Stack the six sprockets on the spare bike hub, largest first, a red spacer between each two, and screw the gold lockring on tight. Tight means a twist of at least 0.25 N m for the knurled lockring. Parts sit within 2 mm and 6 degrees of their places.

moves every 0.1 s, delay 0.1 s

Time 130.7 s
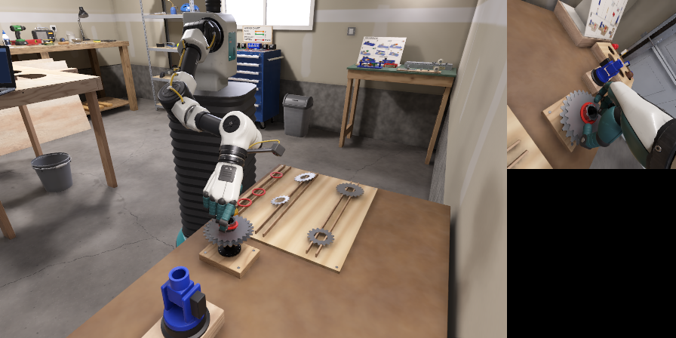C527 R486607391488599495485494401030t517516607i516578607m506543572r490541563l478540556e444557482

R499493501
R499489502r500500502l500500501
R500486502
R500482502
R500484502l501499501
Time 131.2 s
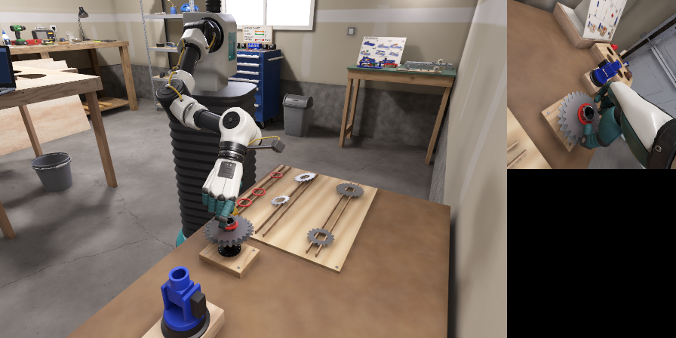C527 R486604391488599495485493401030t516516607i516578607m506544574r490541566l478540558e442555481

hold
hold
hold
R500494501500504498500t501504499i501495500
R500491501500508497500t500502500i500498500r500500499
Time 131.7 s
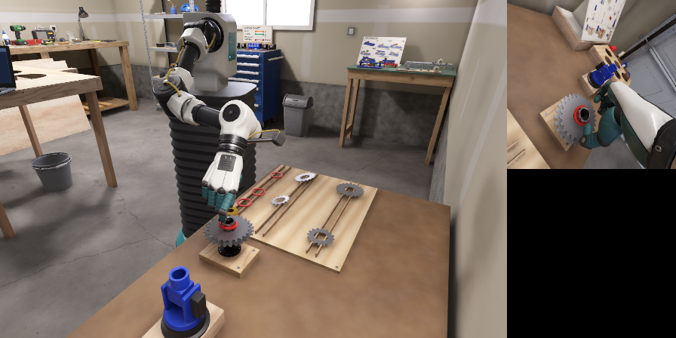C527 R486600391488599495485494401030t516516607i516578607m506544574r490541566l479539559e441552480

R500490501501513495500t500505499i500496499m500500497r500500497l500500498
R500492502501516494500t500501500i500499500m500500501r500499500l500500501
R500494502501517494500t500502500i500497500m500500499r500500499l500500499
R500496502501516495500t501500500i500499501m500500502r500500501l500500501
R499499502501513496500t500501500i500498500m501500500
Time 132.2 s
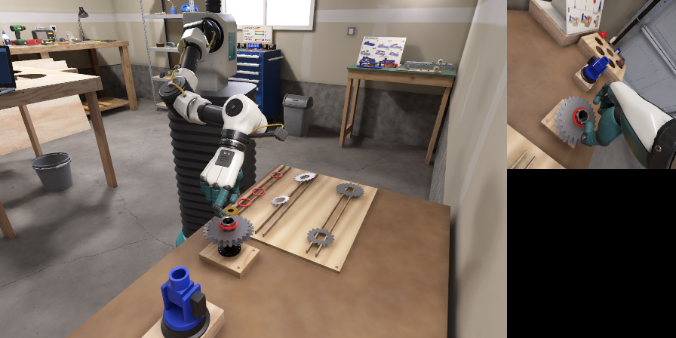C527 R487597391497600499460498408023t516520606i517573607m506544573r490540565l478539559e448554480

R499501502501509497500t501500500i500501500m500500501r500500501
R499501501501505498500
Ri500501500
hold
hold
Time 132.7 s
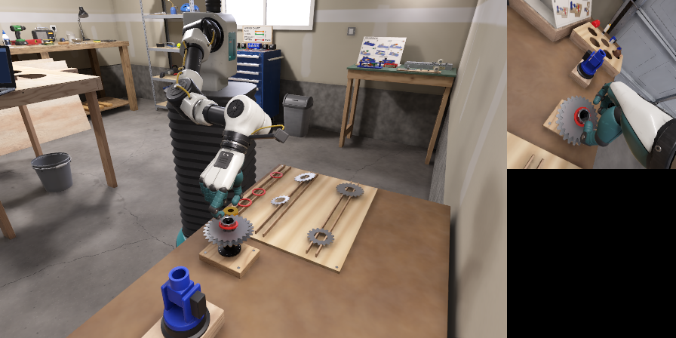C527 R487598391500600500452500412024t517520606i517574607m506544574r490540566l478539559e451554480

R499505503
R499513503
R499517502
R500514502
R500509502
R500505502
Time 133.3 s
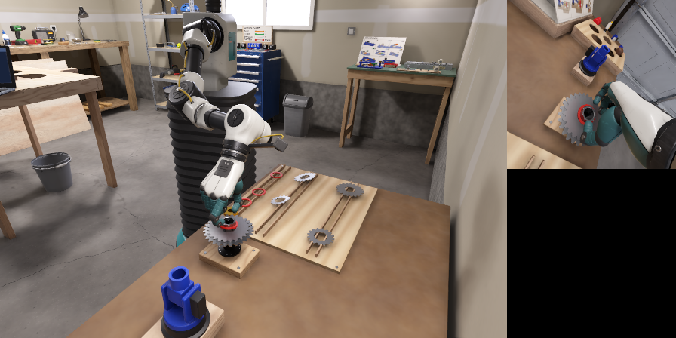C527 R487604391500600501452500412024t517520606i517574607m506544574r490540566l478539559e453557481

R499502501
R499502502
R499503502
R499503502
R500503501
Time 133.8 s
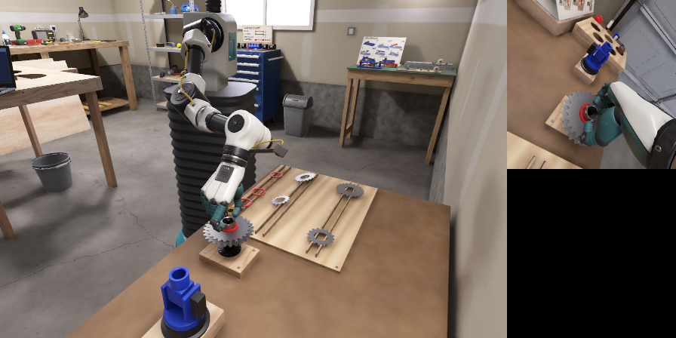C527 R487607391500600500452500412024t517520606i517574607m506544574r490540566l478539559e454558482

R500502502
R500501502
R499498502
R499492502
R499486502
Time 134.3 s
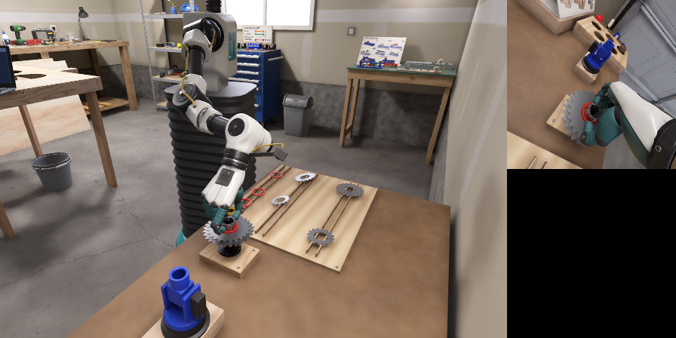C527 R487609391500600500452500412024t517520606i517574607m506544574r490540566l478539559e455559483

R499482502
R499482502
R499481501
R499483501
R500488502
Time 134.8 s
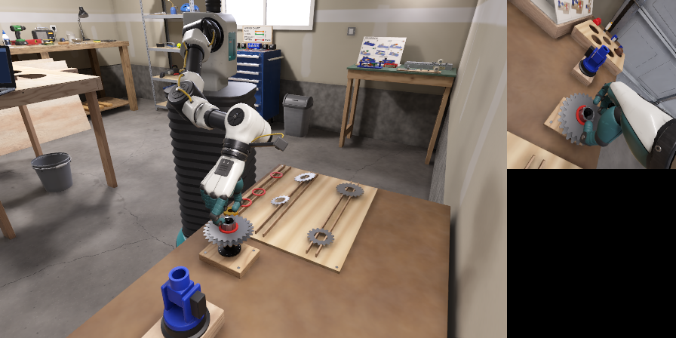C527 R487602391500600500452500412024t517520606i517574607m506544574r490540566l478539559e452556481

hold
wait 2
Rt500499501i500501502
Rt500495508i500507510m499501510
Rt501486516i502521517m499513534
Rt498476516i503531513m499543548
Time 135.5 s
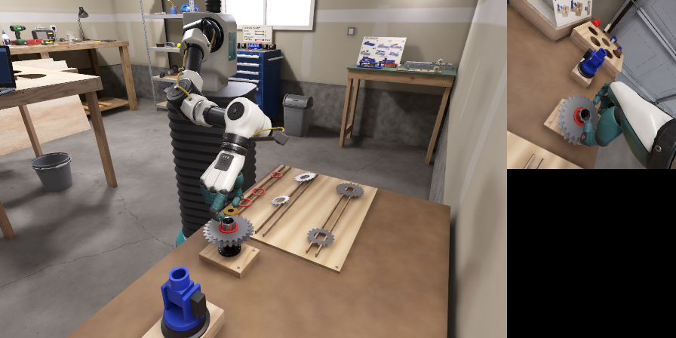C527 R487599391500600500452500412026t517519608i516576611m506543576r490540566l478539559e451555480

Rt497475509i505523506m501557539
Rt498481501i503511499m501551517
Ri504501500m501526502
Ri503500500m501510499
hold
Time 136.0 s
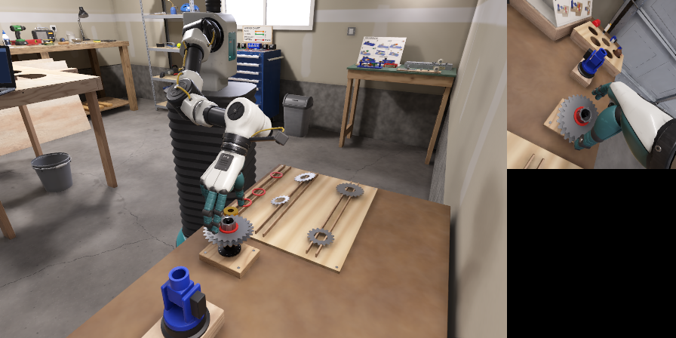C527 R487599391500600500452500412096t515489623i521606624m506603625r490540566l478539559e451555480

Rt500503501i501497501m500497500
R502496504498499499500i500497501
R507493509496497498500i500497501m500497500
R511491513493493496500
R514492516490490495500
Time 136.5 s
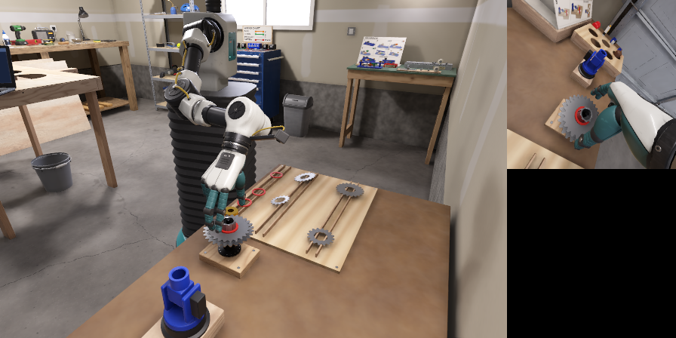C527 R488599392501600498454499411096t515491624i523603625m506602625r490540566l478539559e448555480

R516493518488488494500
R518495519487487493500
R520496520486486494500
R520497520486486495500
R521498521486485495500
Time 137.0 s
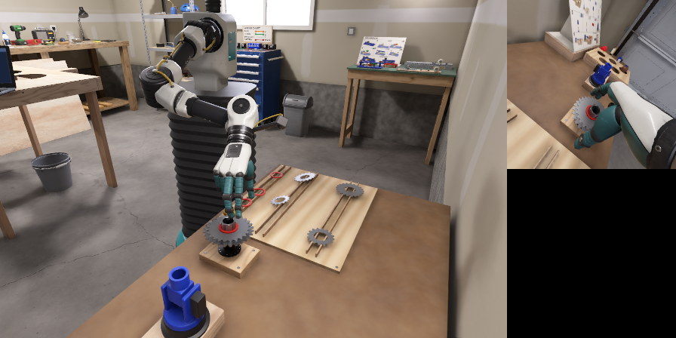C527 R497596399512597479471483406096t515491624i523603625m506602625r490540566l478539559e430544478

R521499520486485496500
R522500521486485497500
R523501522486485498500
R526500523488484501500
R529501524490483504500
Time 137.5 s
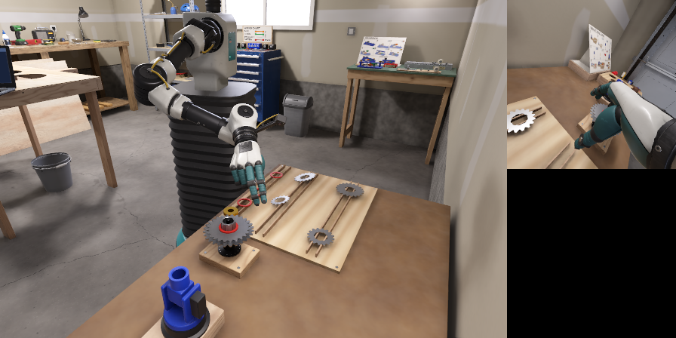C527 R508596408524589462493462408096t515491624i523603625m506602625r490540566l478539559e425546481

R532501525492482507500
R532502526494482508500
R533502526494482508500
R532503526494482508500
R533504526494482508500
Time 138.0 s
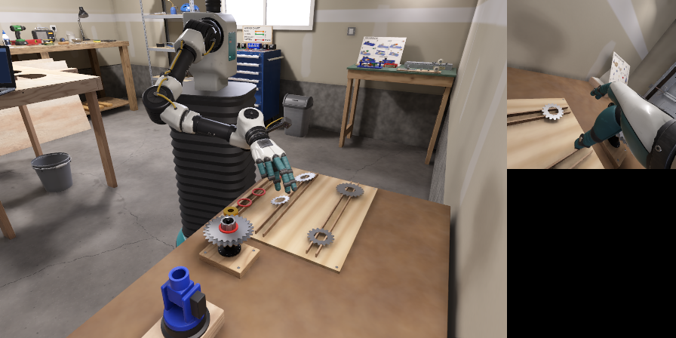C527 R522598419527587458523452416096t515491624i523603625m506602625r490540566l478539559e428563490

R533505527495482508500
R534506527495481508500
R535507528494481508500
R534507527495482509500
R533507526498483510500
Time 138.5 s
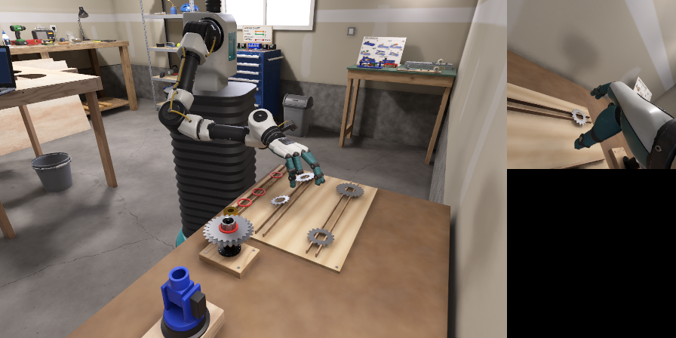C527 R539601432527586458554450432096t515491624i523603625m506602625r490540566l478539559e438576500

R533507525502484511500
R532507524505484512500
R531508523507485512500
R530508522509485512500
R530509522510485512500
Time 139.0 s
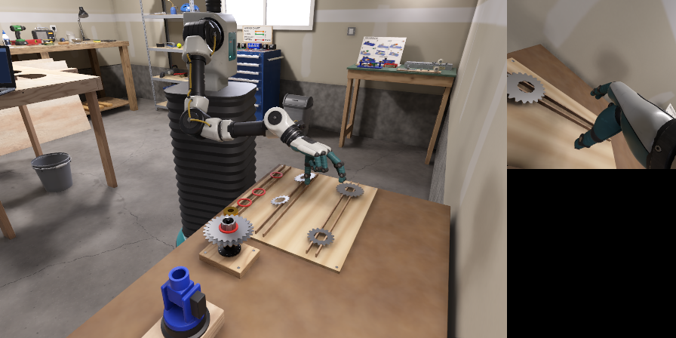C527 R554606444521592468578464448096t515491624i523603625m506602625r490540566l478539559e454583506

R530509522510485512500
R531511523510485511500
R532512524511486510500
R531513523511487508500
R529514522510489507500
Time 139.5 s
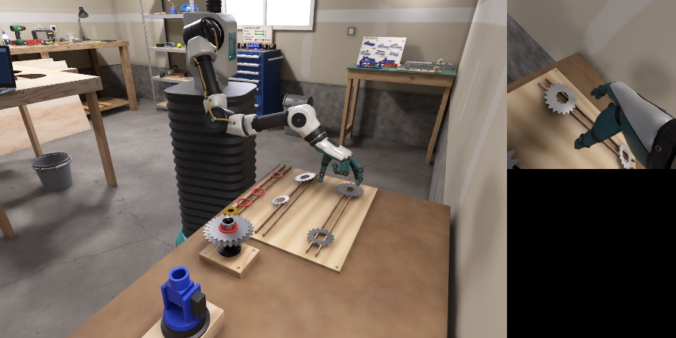C527 R569612455508599488593488465096t515491624i523603625m506602625r490540566l478539559e475581510

R525513520507492505500
R521512518504495503500
R514507512
R506503506
hold
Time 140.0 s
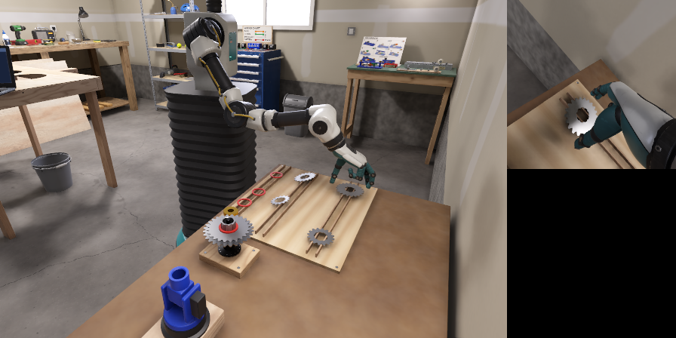C527 R580619464501600500597499477096t515491624i523603625m506602625r490540566l478539559e491577514

hold
hold
R500499502
R500506502
R499513501
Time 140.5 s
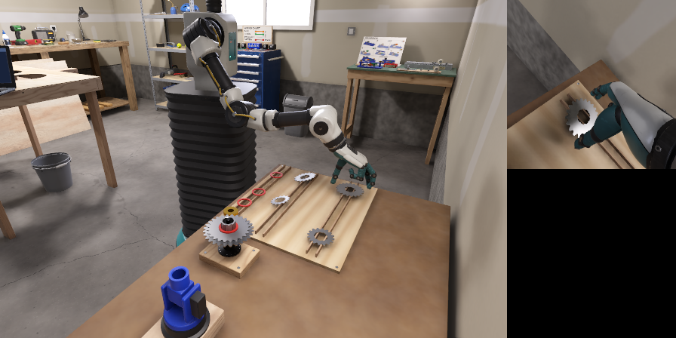C527 R581620464502600499597498476096t515491624i523603625m506602625r490540566l478539559e491577514

R499515501
R499511501
R499506501
R499501501
hold
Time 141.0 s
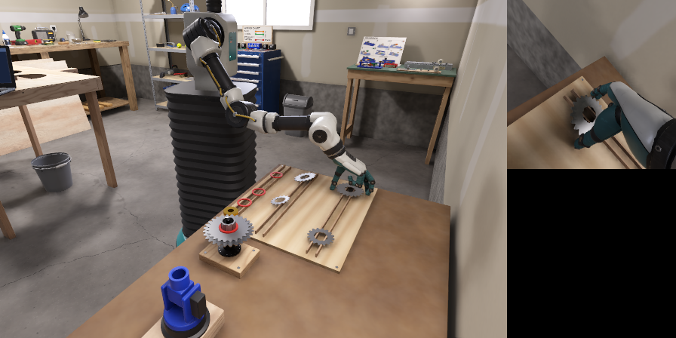C527 R581626464502600499597498476096t515491624i523603625m506602625r490540566l478539559e491577515

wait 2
Rt500507500i500494500m500495500
hold
Rm500495500
Rt500504500i500496500m500495500
Ri500498500m500499500
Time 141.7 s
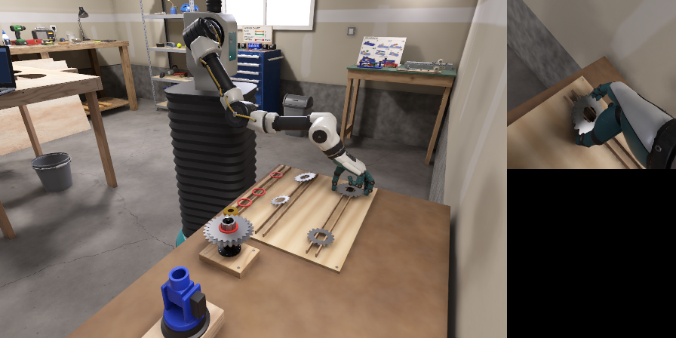C527 R581626464502600499597498476085t515497624i523597625m506597625r490540566l478539559e491577515

Rt500508501i500497500m500497500r500500499l501500499
Rt500513501i500495501m500496500r500500497l501500497
Rt500513501m500495500
Rt500514501i500492501m500493500r500500497
Rr500500497l501501498
Rl501501498
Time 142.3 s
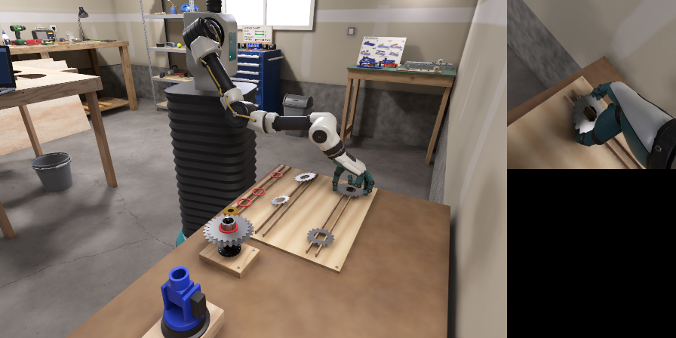C527 R581626464502600499597498476081t515500624i524596625m506596625r490540563l479539556e491577515

Rt501513501i499492501r500500497l501501498
Rr500500497l500500498
hold
R499497501r500501497l500500498
R499495501
R500493501
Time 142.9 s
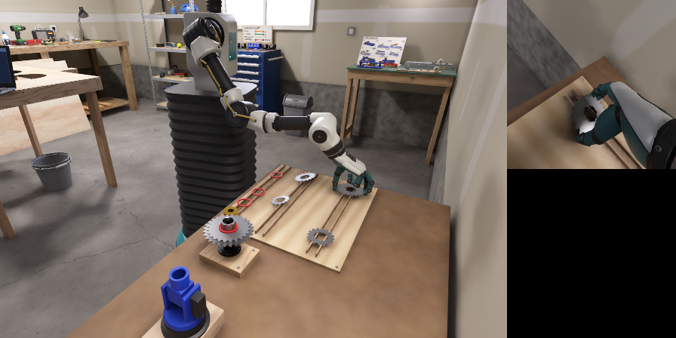C527 R581625464502600499597498476080t515500624i524596625m506595625r490540558l479540553e491577515

R500491501r500501499l500501499
R500488501
R499486501
R499485501m500497500r499501499l500501499
R499485501
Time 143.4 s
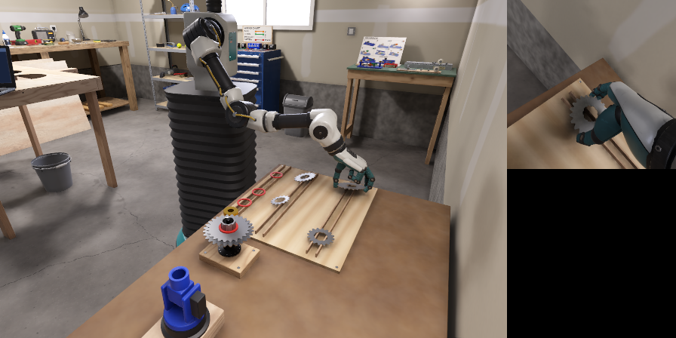C527 R581621464502600499597498476079t515500624i524596625m506593625r490542557l478541551e491577514

R499488501
R500492501
hold
hold
R499498502
